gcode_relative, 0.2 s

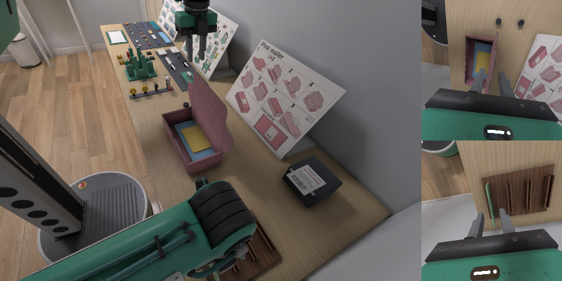R 478 -536 106, 0 0 -100, 99 14 0, 34. L 590 -29 293, -1 0 -100, 99 14 -1, 30. Base. Camera 421 -621 569, 26 63 -74, 94 -32 5

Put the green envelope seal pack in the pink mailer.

T1 G91 G1 X0.1 Y-0.5 Z-3.7
